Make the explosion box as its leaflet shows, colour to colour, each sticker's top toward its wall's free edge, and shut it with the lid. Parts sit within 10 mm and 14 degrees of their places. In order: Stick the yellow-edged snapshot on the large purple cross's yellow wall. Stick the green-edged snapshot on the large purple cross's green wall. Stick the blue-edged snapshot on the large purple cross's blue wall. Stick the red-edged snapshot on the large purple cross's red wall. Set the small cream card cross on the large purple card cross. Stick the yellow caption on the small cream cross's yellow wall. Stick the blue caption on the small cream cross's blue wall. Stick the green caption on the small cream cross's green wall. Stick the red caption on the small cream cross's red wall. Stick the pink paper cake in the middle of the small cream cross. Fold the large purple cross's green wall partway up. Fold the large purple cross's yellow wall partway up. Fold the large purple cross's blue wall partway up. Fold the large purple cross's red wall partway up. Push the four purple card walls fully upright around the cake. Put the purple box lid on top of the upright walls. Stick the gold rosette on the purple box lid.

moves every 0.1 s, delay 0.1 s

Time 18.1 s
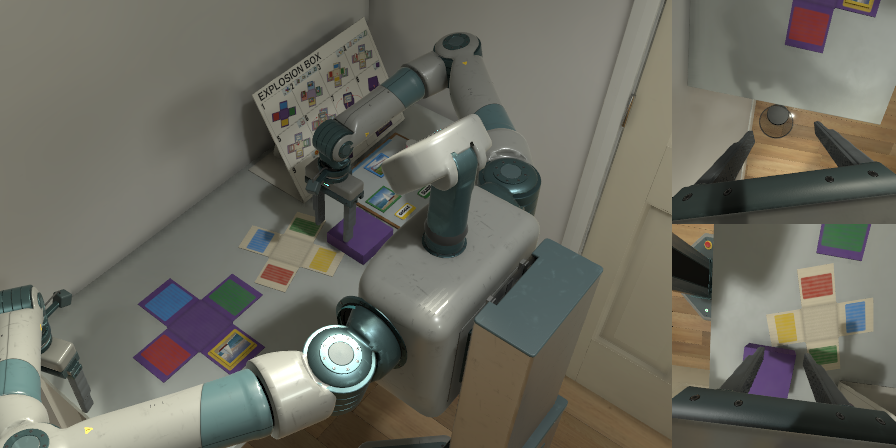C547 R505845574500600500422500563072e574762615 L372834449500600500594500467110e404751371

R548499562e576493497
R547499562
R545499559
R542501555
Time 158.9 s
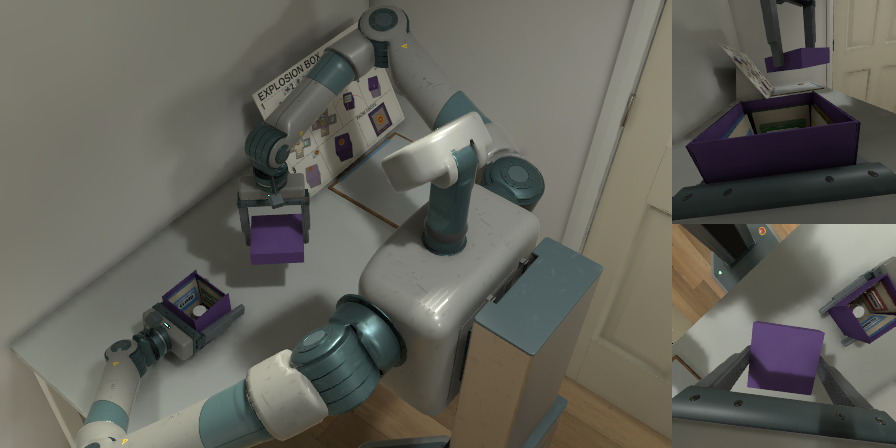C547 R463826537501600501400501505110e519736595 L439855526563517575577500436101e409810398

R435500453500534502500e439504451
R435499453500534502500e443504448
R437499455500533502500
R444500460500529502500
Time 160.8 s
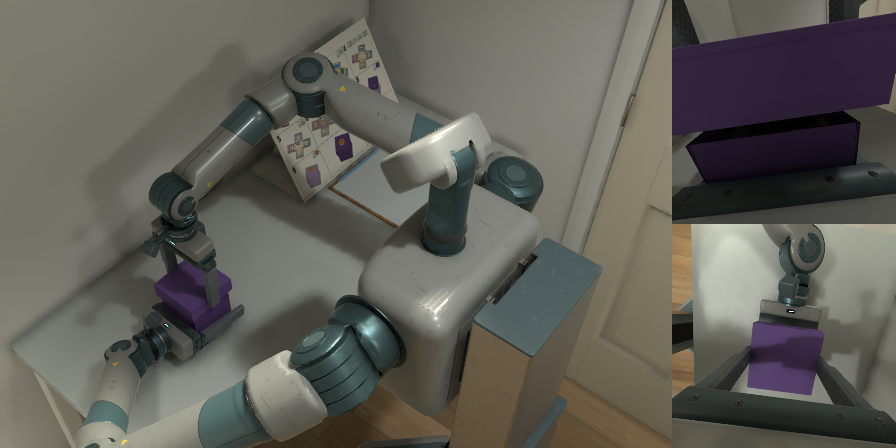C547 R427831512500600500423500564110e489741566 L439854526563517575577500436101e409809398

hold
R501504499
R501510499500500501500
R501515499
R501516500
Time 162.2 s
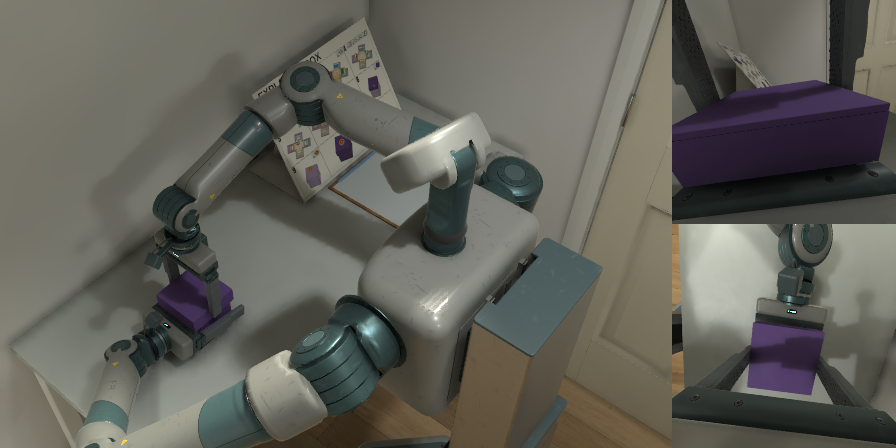C547 R427839511500600500423500564110e488747566 L439854526563517575577500436101e409809398

hold
hold
L501499499
L496499493
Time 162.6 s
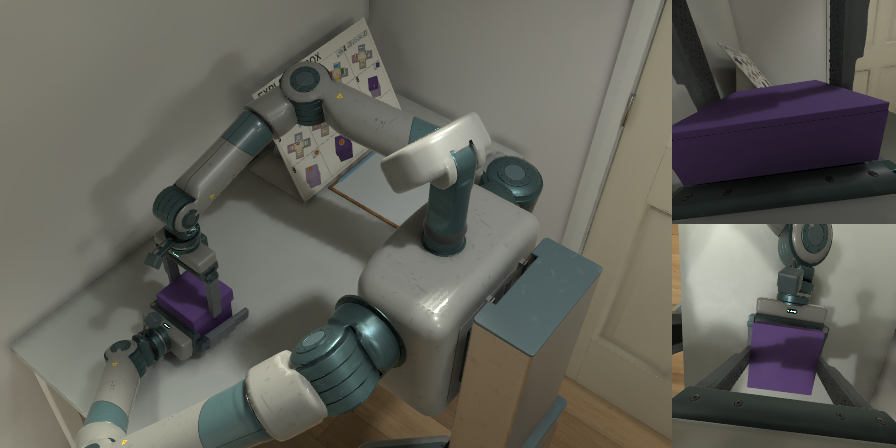C547 R427839512500600500423500564110e488747566 L439854526563517575577500436128e409810398

L489498485
L477497472
L467496460
L459496449498499502500e498481469
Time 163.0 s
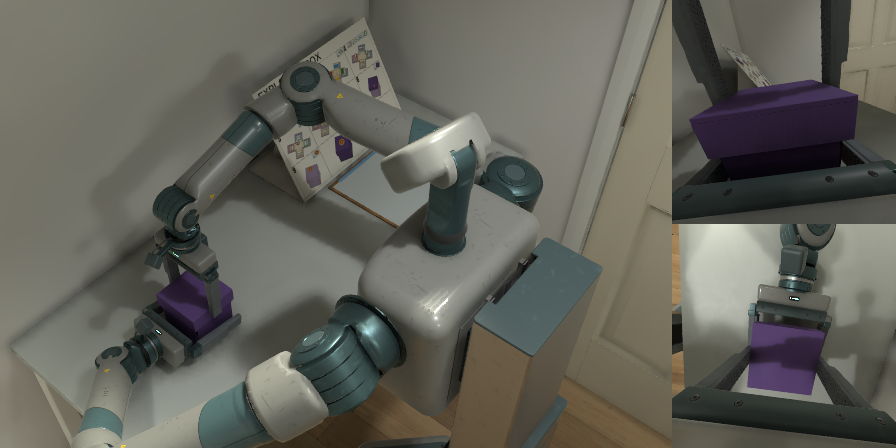C547 R427839511500600500423500564110e488747566 L432854518563517575577500436128e409807392

L456495444497499503500e497475467
R502502500 L457493445493500506500
R502505501 L461492450490500508500
R502508501 L469493462490500508500
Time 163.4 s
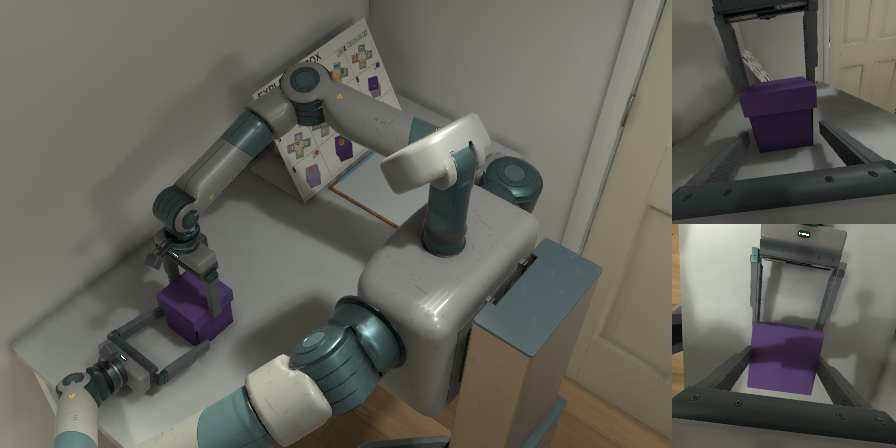C547 R427840511500600500423500564110e488747566 L417852500561526575577500436128e408797380

R501508501 L479495474492500506500
L490497486
R501502500 L496498494
hold
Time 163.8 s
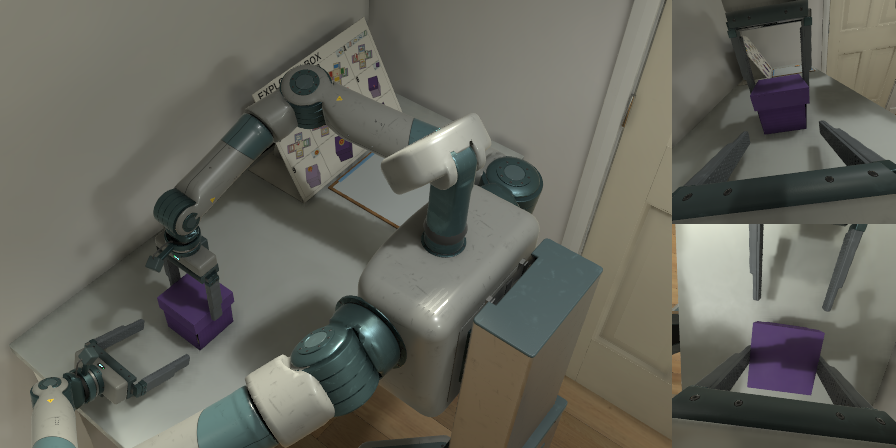C547 R427841511500600500423500564110e488749566 L411851493560534573577500436128e408792376

R501502500500500500518
hold
hold
hold
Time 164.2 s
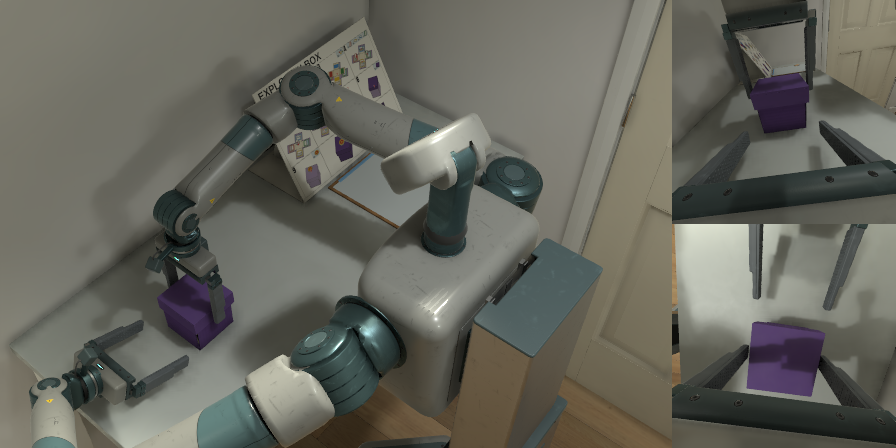C547 R427842511500600500423500564128e487749566 L411851493560534573577500436128e408792376

hold
hold
hold
hold
R502489501
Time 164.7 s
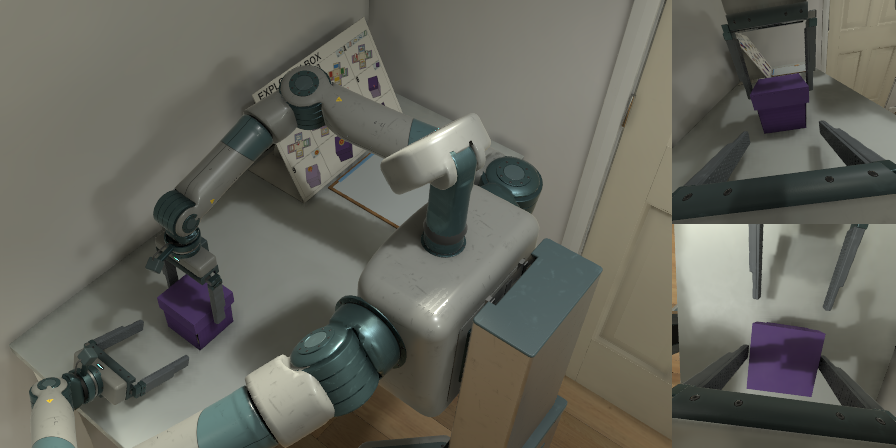C547 R427842511500600500423500564128e487749566 L411851493560534573577500436128e408792376

R502478501
R503463502500501501500
R507456504500503501460e508471505
R518460513500509500460
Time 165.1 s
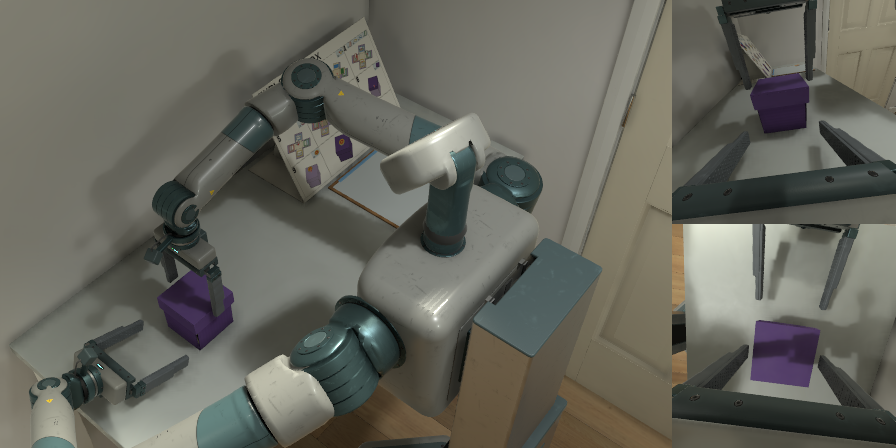C547 R427832512499600500424499565126e489743567 L411851493560534573577500436128e407792376

R531472523500516500460
R544486535500523500475
R553497543500528500500
R559502547500531499500
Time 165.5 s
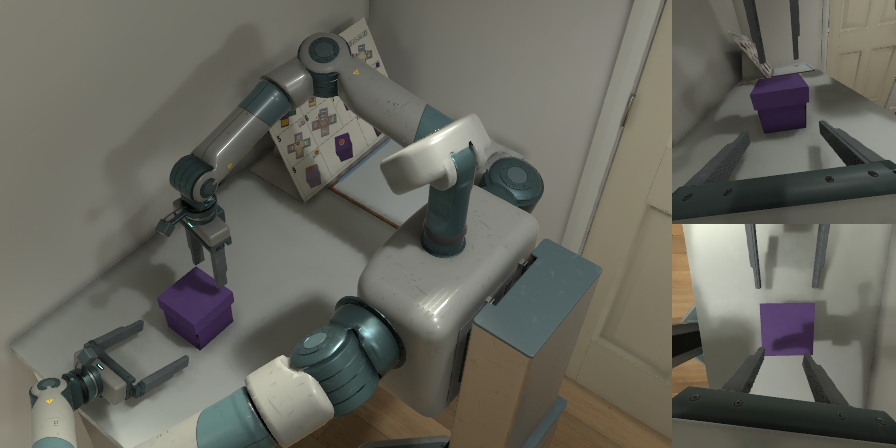C547 R442826524499600500444499583070e500735578 L411851493560534573577500436128e408792376

R561505549499533499500e551490545
R562505549499534499500e555492544
R563505550500534499500
R563505550500534499500
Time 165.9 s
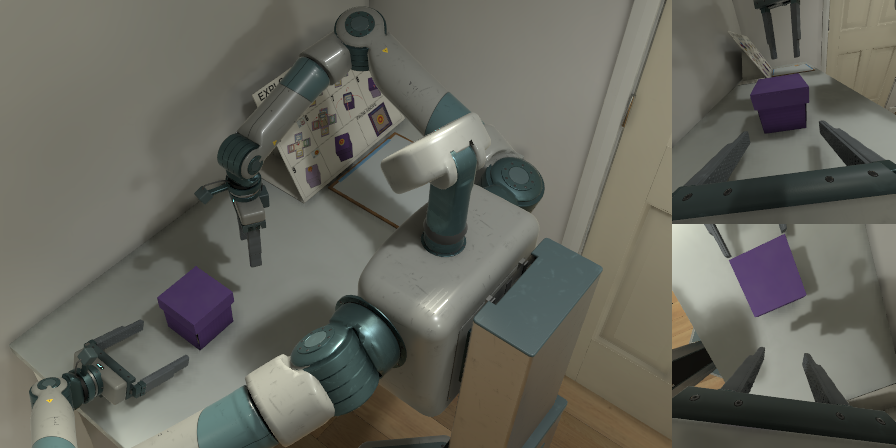C547 R463828541499600500481500598070e519731594 L411851493560534573577500436128e408792376

R562505550500534499500
R562505550500534499500e568501533
R562505550500533499500e571503529
R563505549500533499500e576504526
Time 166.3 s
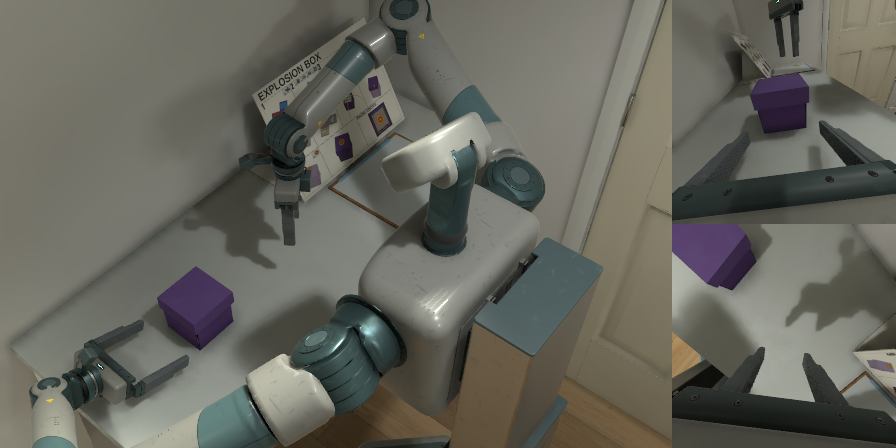C547 R483830558499600500521500598070e543731606 L411851493560534573577500436128e408792376

R563505549500533499500e579508522
R562505549501534499500e581510518
R562505550501534499500e583512512
R562505550501534499500e585515507
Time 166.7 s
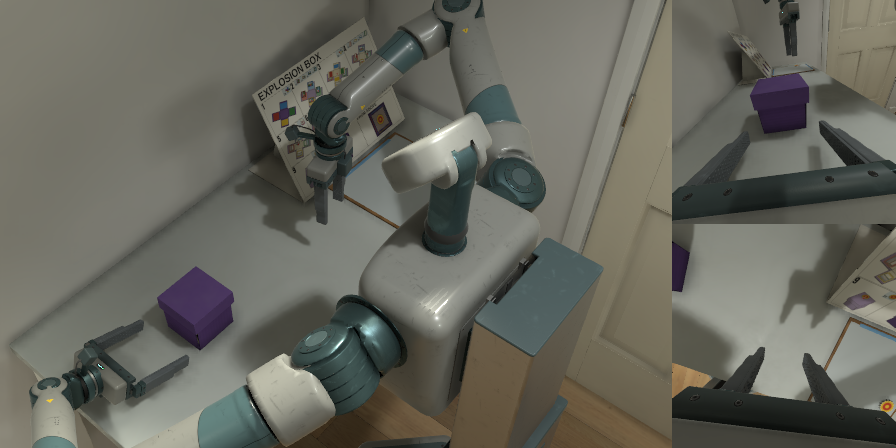C547 R502831572500600500553500585070e571735613 L411851493560534573577500436128e408792376

R562505550500534500500
R562505549500533500500e587529495
R562505549500533499500e584533490
R562505550501533499500e579529483
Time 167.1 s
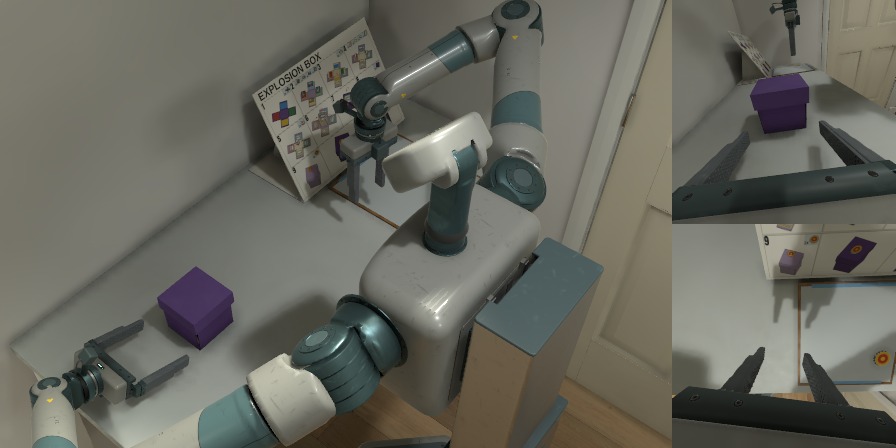C547 R523833589499600499582501558070e602744612 L411851493560534573577500436128e408792376

R562505550501534499500
R561505549501534499500
R561504549501534499500
R561504550501534499500
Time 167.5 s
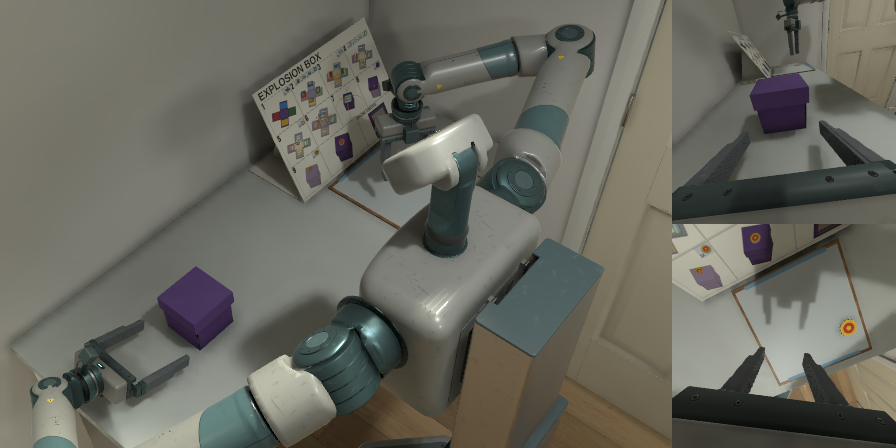C547 R543835606500600500598500521070e627753603 L411851493560534573577500436128e407792376

R561506550501533499500
R559510548500532499500
R556516545500530499500
R544528536501524499500
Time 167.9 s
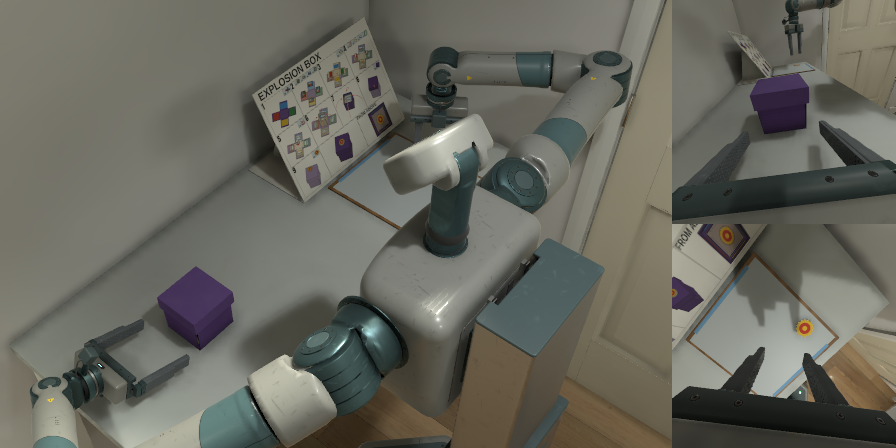C547 R563838622500600499598500482070e643762593 L411851493560534573577500436128e407792376

R532538526501517499500
R518538515501510499500
R508530507
R502516502
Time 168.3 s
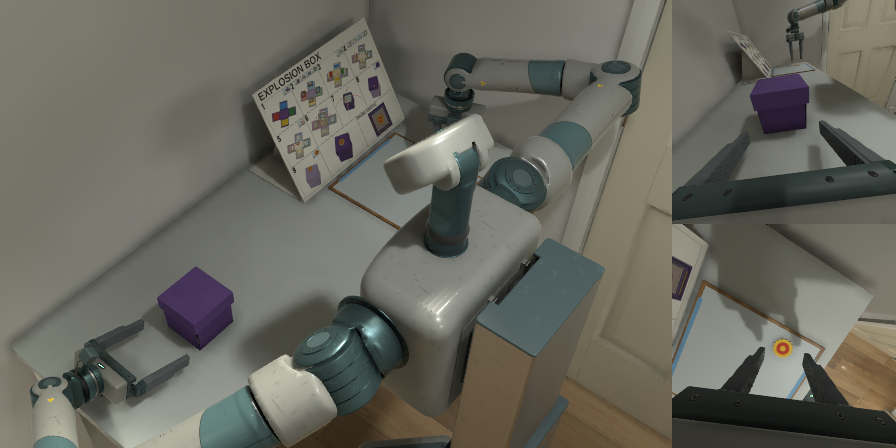C547 R572852629501600499594499467070e645763592 L411851493560534573577500436128e407792376

hold
hold
R500499499
hold
hold
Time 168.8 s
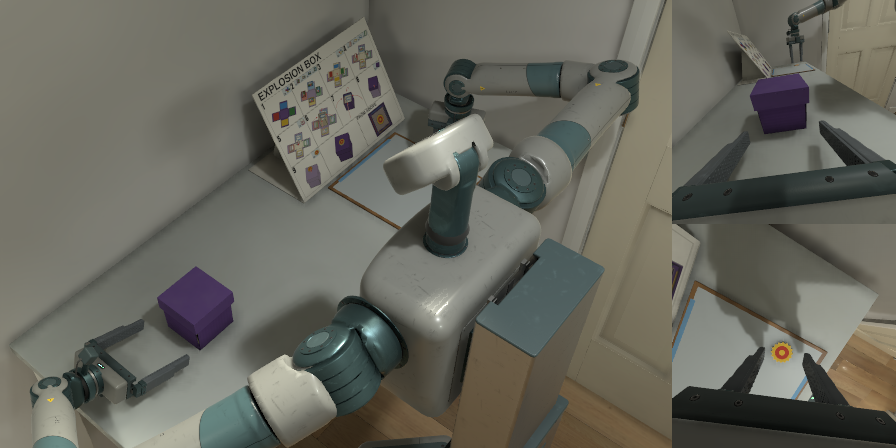C547 R572853629501600500594499467070e645763592 L411851493560534573577500436128e407792376

hold
hold
R500499499
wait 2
R498506499501500501500e496495503
R496513499
R496517499
R498516499
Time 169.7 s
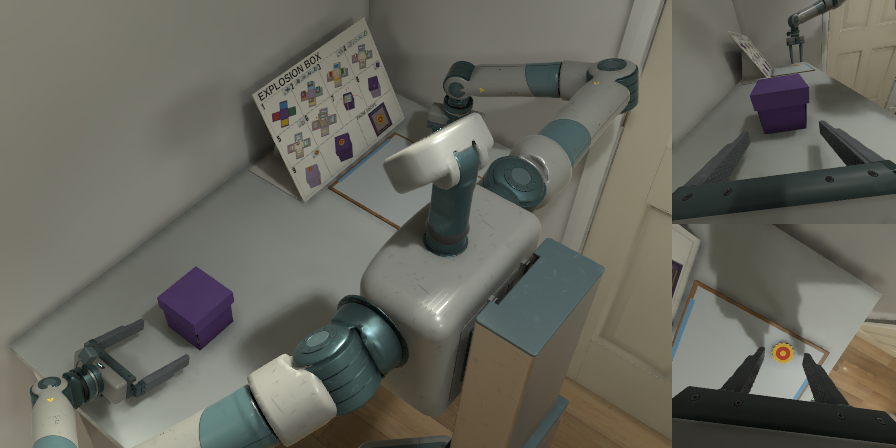C547 R571855629500600500594500467070e643761593 L411851493560534573577500436128e407792376

hold
hold
R501500499
R501500499500500500467
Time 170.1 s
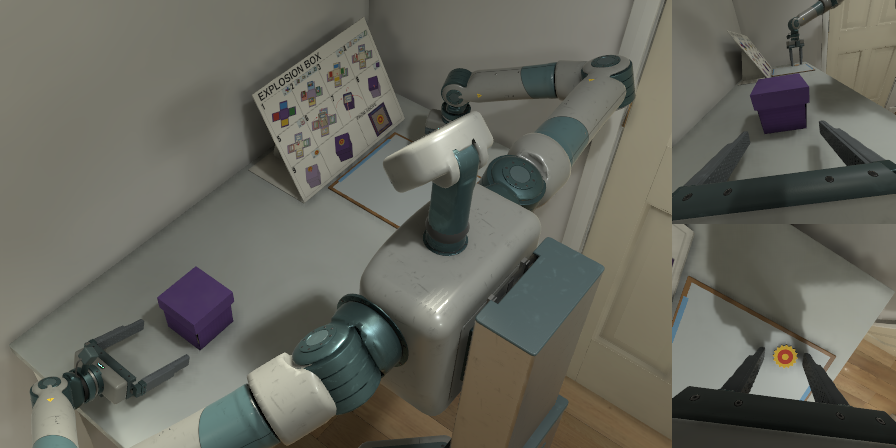C547 R571859629500600500594500467070e642761594 L411851493560534573577500436128e407792376

hold
hold
hold
R500497499
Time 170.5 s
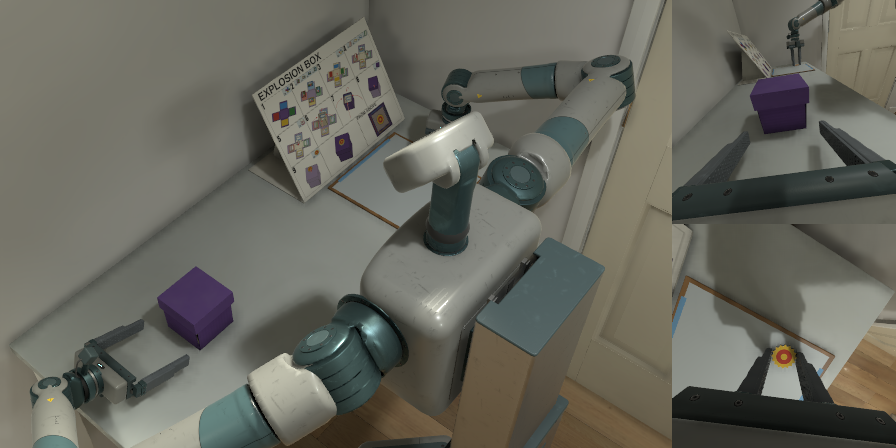C547 R571859629500600500594500467044e642761594 L411851493560534573577500436128e407792376

R500489499
R500477499500500501490
R497458497
R492443492500499500500
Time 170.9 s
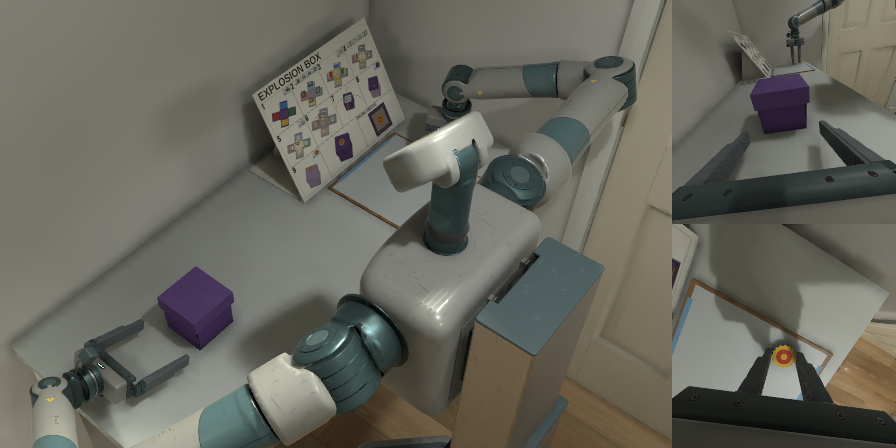C547 R570850629499600500594501467044e644762592 L411851493560534573577500436128e407792376

R482434484500497500500
R471435474500495499500
R458446464500494499500
R449460456500493499500
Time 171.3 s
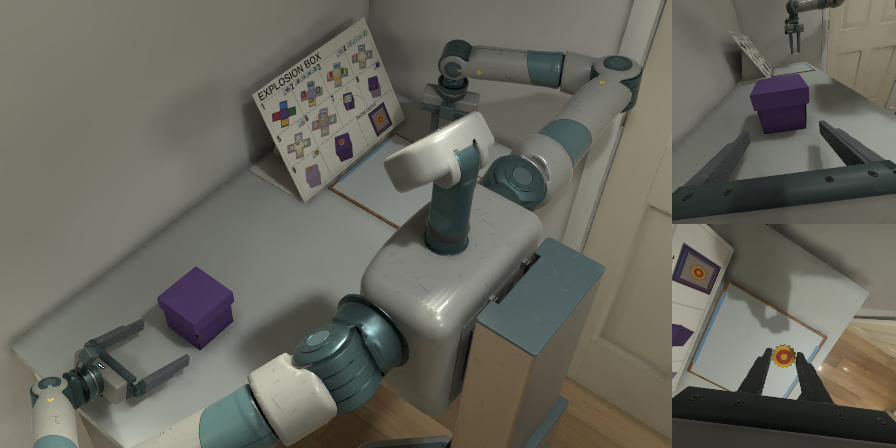C547 R562832622499600501596501471044e642759594 L411851493560534573577500436128e408792376

R443476451499492500500
R440487448499491500500
R438494447499491500500
R437498445499491500500e432478531
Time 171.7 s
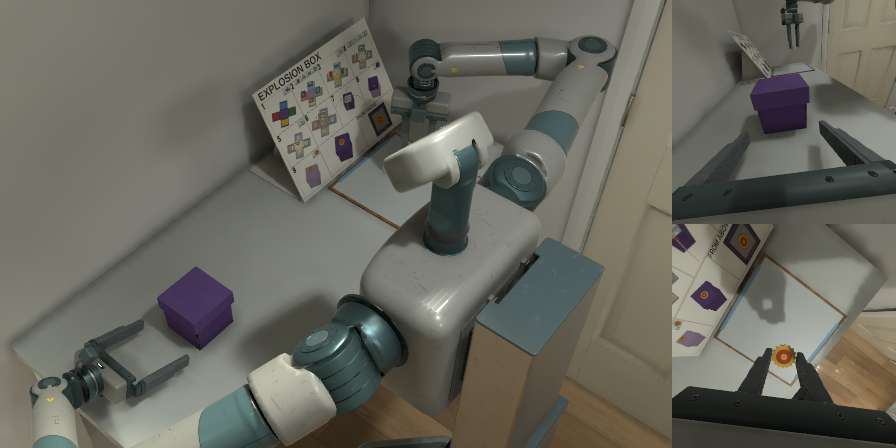C547 R542825606500600501598500480044e626753604 L411851493560534572577500436128e407792376

R436499445499491501500e427478528
R437499446499491501500e419477523
R437500446499491501500e416481519
R437500446499491501500e411482513
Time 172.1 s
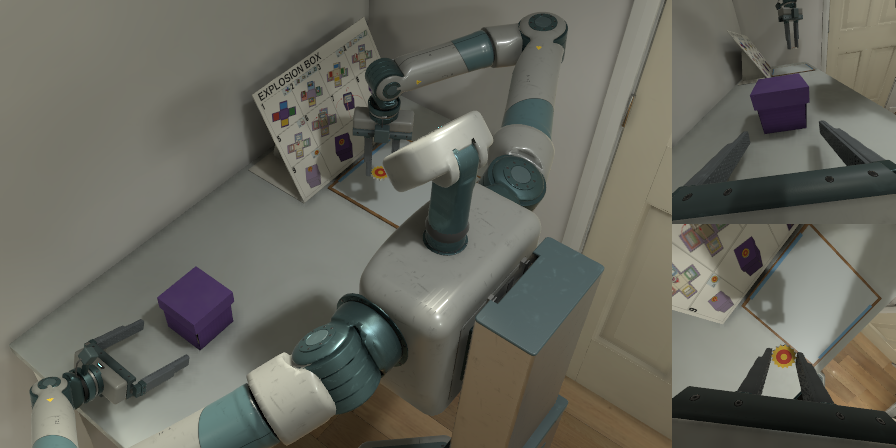C547 R517825586500600501600500492044e600746612 L411851493560534572577500436128e407792376

R437499446499491501500e408485507
R437499446499491501500e408487501
R437499446499491501500e408489494
R437500447500491501500
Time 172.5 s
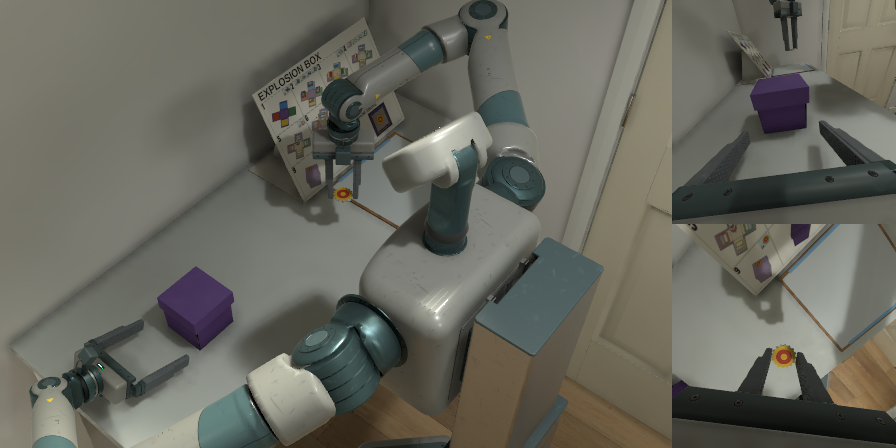C547 R498825570500600500600500501044e569740614 L411851493560534572577500436128e408792376

R437499447500491501500
R438500447500491501500
R438499447499491501500e418500471
R438499447499491501500e422499466
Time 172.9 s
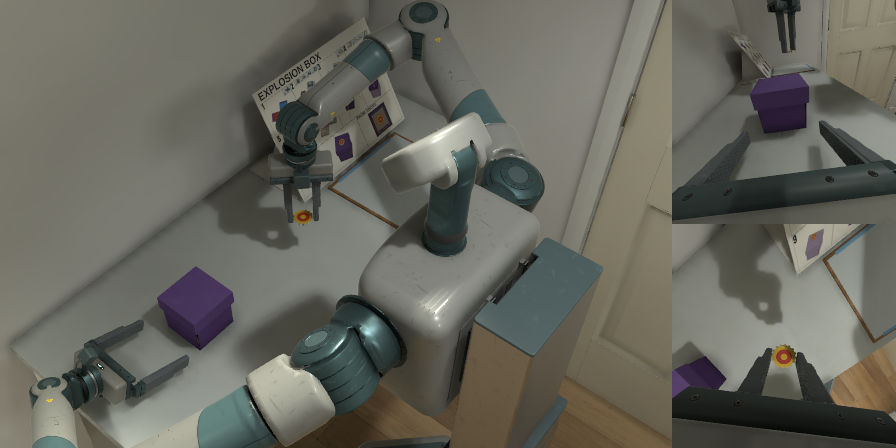C547 R476825553500600501599500512044e539739606 L411851493560534573577500436128e408792376

R438499447500491501500
R438500447500491501500
R438500448500491501500
R438499449500492501500
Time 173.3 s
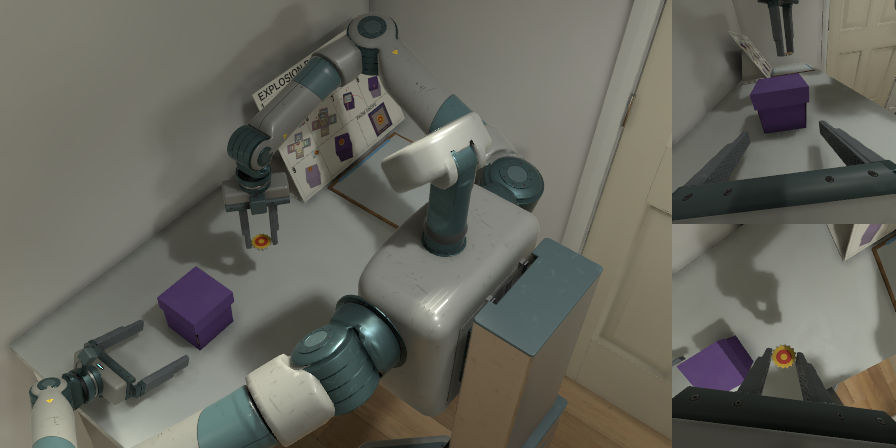C547 R452825532501600500597499524044e514739592 L411851493560534573577500436128e408792376

R439499449500492502500
R441499450500492502500
R448499456500492502500
R457501465500494501500
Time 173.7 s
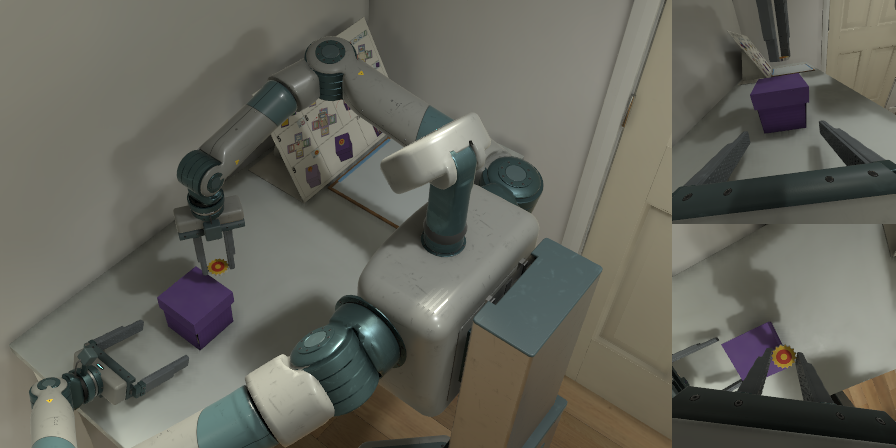C547 R434825517500600500595499532044e495742575 L411851493560534573577500436128e408792376

R472507478500496501500
R484512488
R494510496
hold
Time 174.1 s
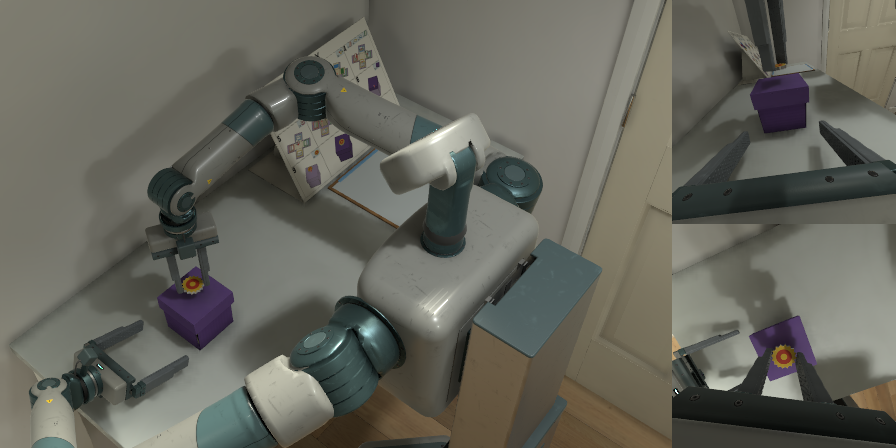C547 R426829511500600500594500535044e489745567 L411851493560534573577500436128e407792376

R501501501
hold
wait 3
R503499502
hold
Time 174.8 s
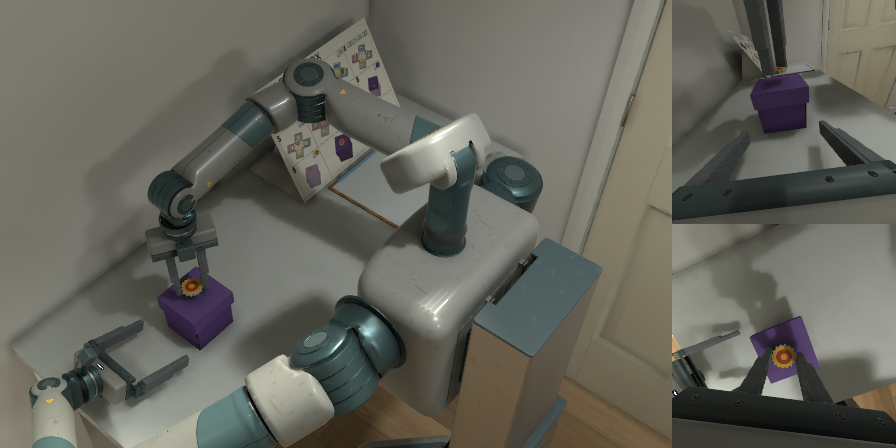C547 R426829511500600500594500535044e489746567 L411851493560534573577500436128e408792376

hold
hold
hold
R502507499
R502515499499500500500e498507498
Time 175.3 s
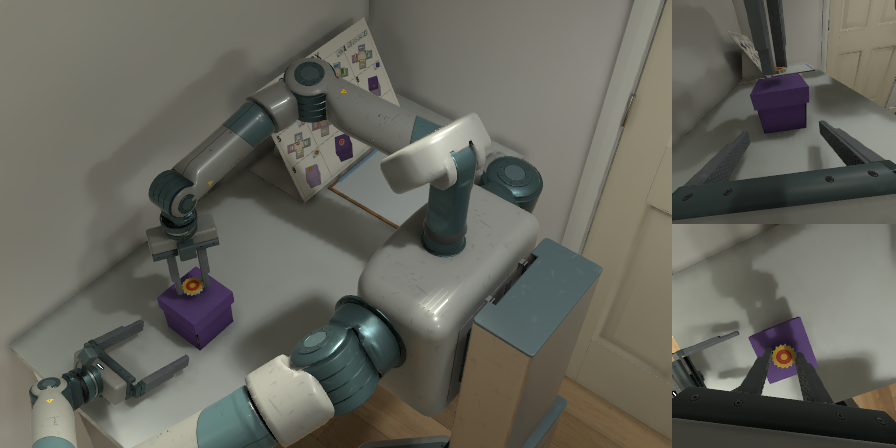C547 R426829512500600500594500535044e489746568 L411851493560534573577500436128e408792376

R503518499e498511499
R502515500
R502509500
hold
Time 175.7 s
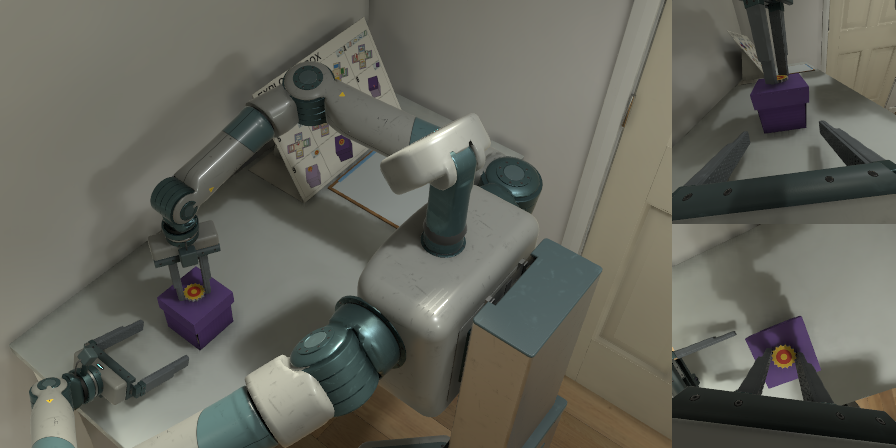C547 R427835511500600500594500535044e489749568 L411851493560534573577500436128e407792376

hold
R501502500500499500526
hold
hold
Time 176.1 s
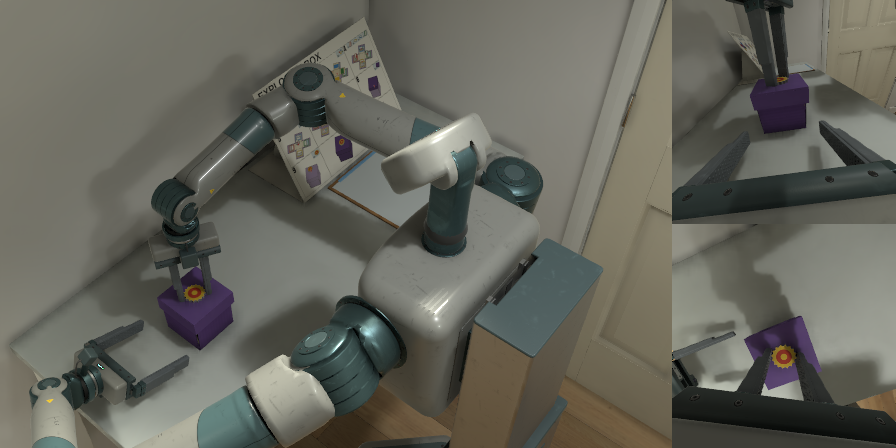C547 R427835511500600500594500535070e488749567 L411851493560534573577500436128e407792376

hold
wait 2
R502491500
R503480501
R511464502
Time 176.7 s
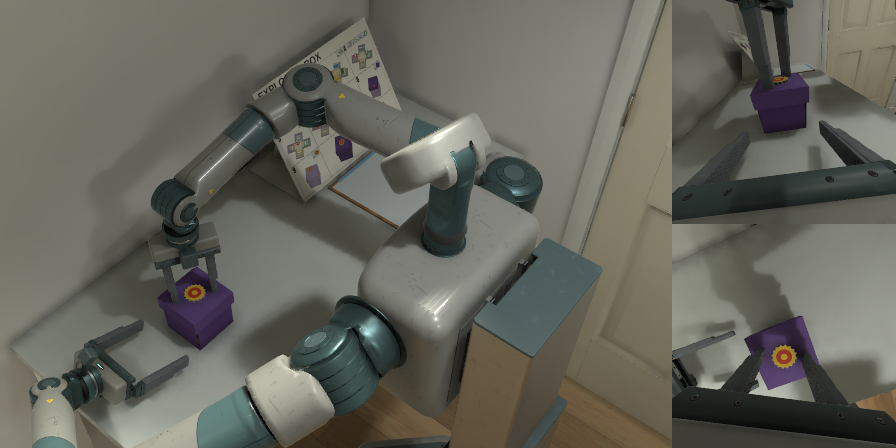C547 R427832512500600500593500536070e489748568 L411851493560534573577500436128e408792376

R523455504
R541460507
R556473511
R565485513
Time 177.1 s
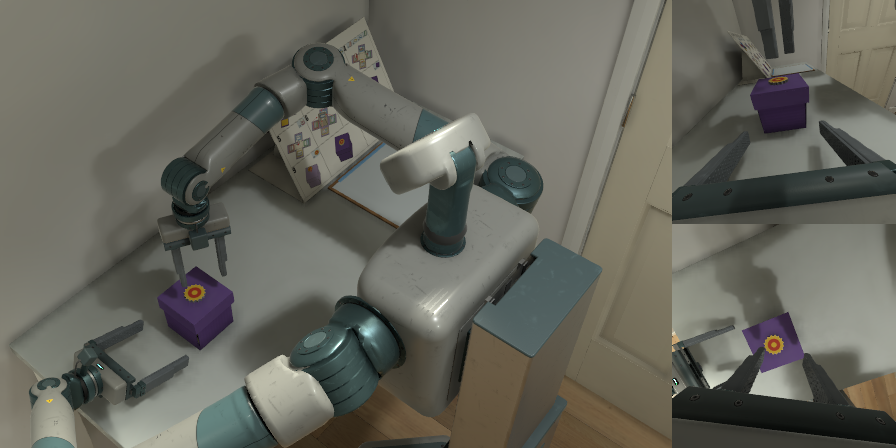C547 R440820514499600500593501536070e496738575 L411851493560534573577500436128e408792376

R566491513
R554494510
R540497507
R522499503
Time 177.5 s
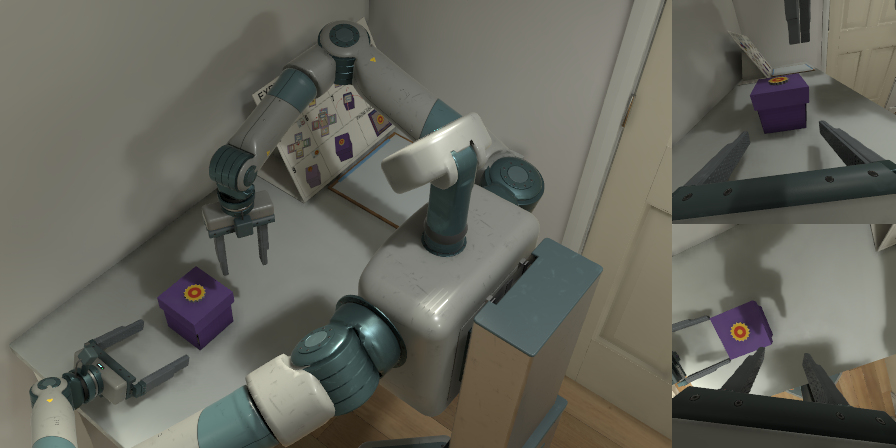C547 R456818517499600500593501536070e506735585 L411851493560534573577500436128e408792376

hold
R504499501
hold
R502499500
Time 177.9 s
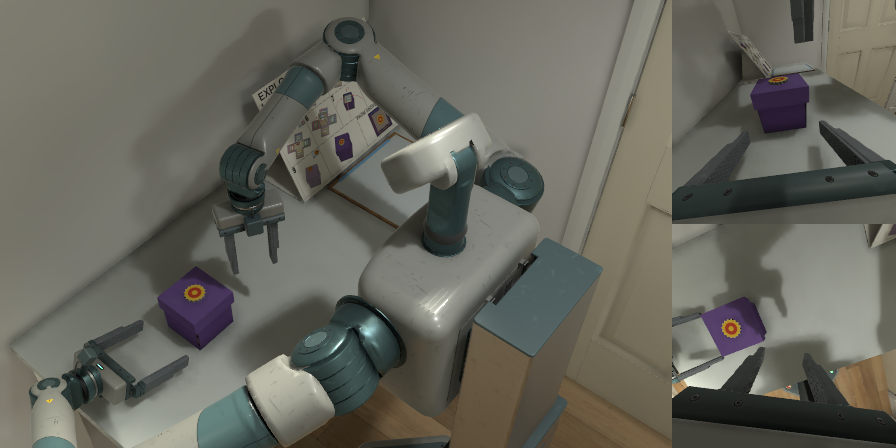C547 R459818518500600500593500536070e507735586 L411851493560534573577500436128e408792376

hold
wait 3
R501500499
hold
hold
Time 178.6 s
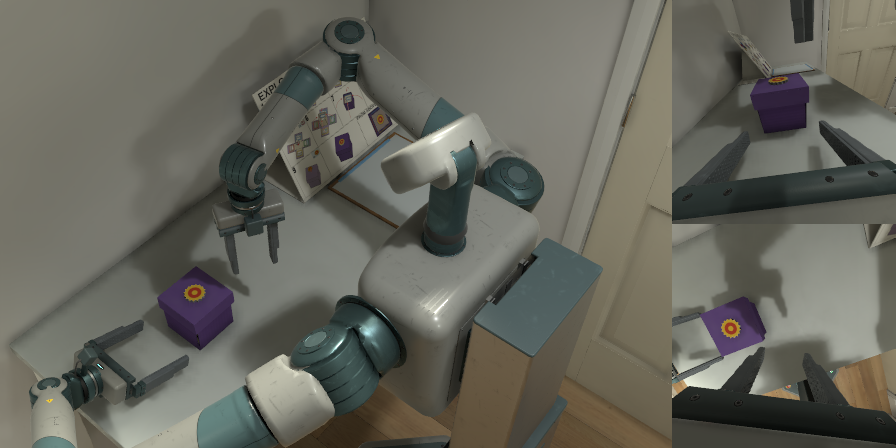C547 R459818517500600500593500536070e507735585 L411851493560534573577500436128e408792376

hold
hold
hold
hold
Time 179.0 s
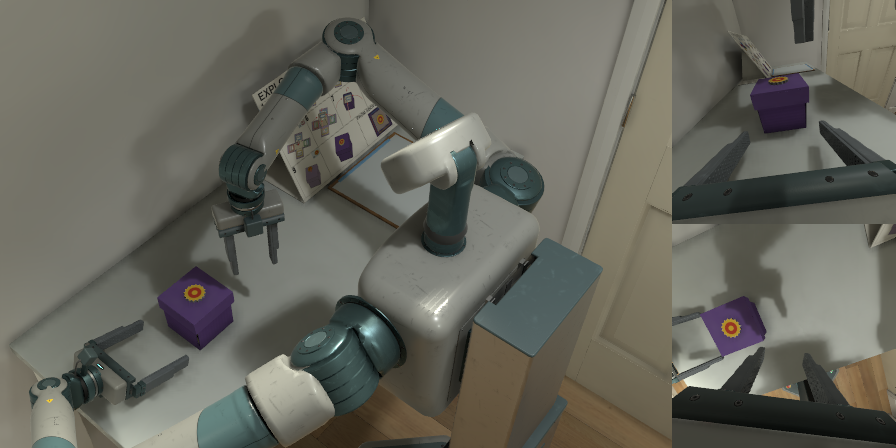C547 R459818517500600500593500536070e507735585 L411851493560534573577500436128e408792376

hold
hold
hold
hold
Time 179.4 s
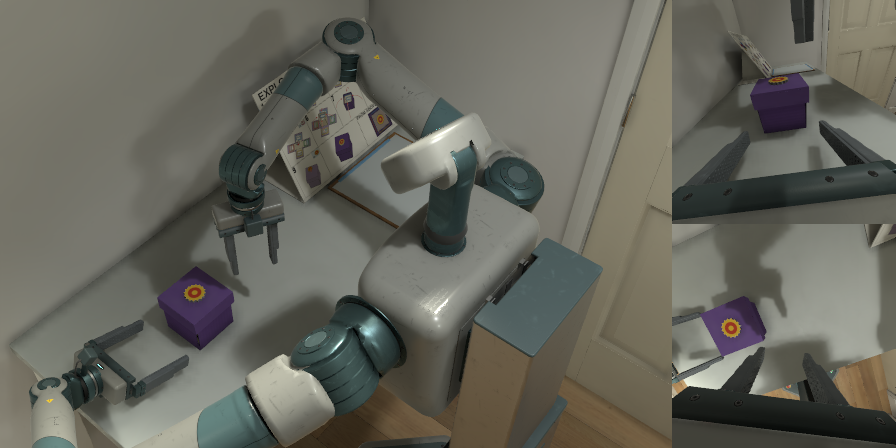C547 R459818517500600500593500536070e507735585 L411851493560534573577500436128e408792376

done
